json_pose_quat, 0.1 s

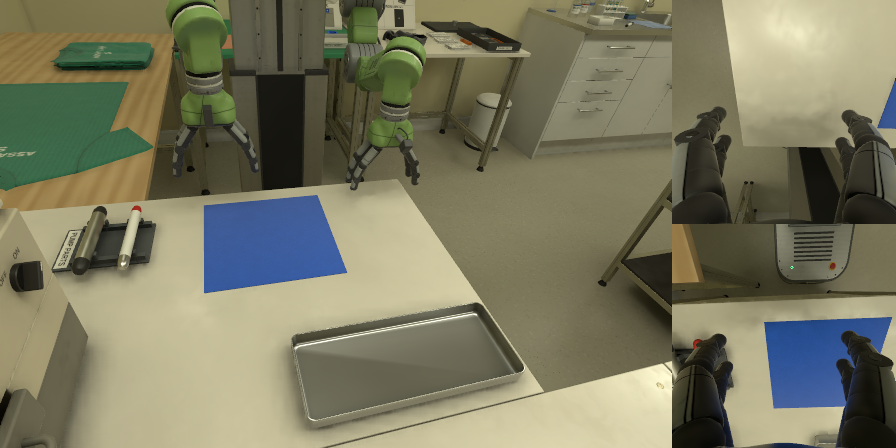R 345 -182 108, 0 0 -100, 0 100 0, 126, tips 18 -73 147, 18 72 147, -18 72 147, -18 -72 147. L 346 175 45, 0 0 -100, 1 -100 0, 126, tips 18 73 147, 18 -73 147, -18 -73 147, -18 73 147. Base. Camera 1051 -143 516, -74 23 -63, 24 97 7
{"right": {"position": [0.345, -0.182, 0.108], "rotation": [0.001, 0.000, 1.000, 0.000], "gripper": 0.126, "thumb": [0.018, -0.073, 0.147], "index": [0.018, 0.072, 0.147], "middle": [-0.018, 0.072, 0.147], "ring": [-0.018, -0.072, 0.147]}, "left": {"position": [0.346, 0.175, 0.045], "rotation": [0.001, 1.000, 0.003, 0.000], "gripper": 0.126, "thumb": [0.018, 0.073, 0.147], "index": [0.018, -0.073, 0.147], "middle": [-0.018, -0.073, 0.147], "ring": [-0.018, 0.073, 0.147]}, "base": [0.000, 0.000, 0.000]}

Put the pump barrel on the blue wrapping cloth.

{"right": {"position": [0.367, -0.198, 0.106], "gripper": 0.107, "thumb": [0.018, -0.061, 0.147], "index": [0.018, 0.061, 0.147], "middle": [-0.018, 0.061, 0.147], "ring": [-0.018, -0.061, 0.147]}, "left": {"position": [0.349, 0.173, 0.049], "rotation": [0.001, 0.999, 0.051, 0.000], "gripper": 0.108, "thumb": [0.018, 0.061, 0.147], "index": [0.018, -0.061, 0.147], "middle": [-0.018, -0.061, 0.147], "ring": [-0.018, 0.061, 0.147]}}
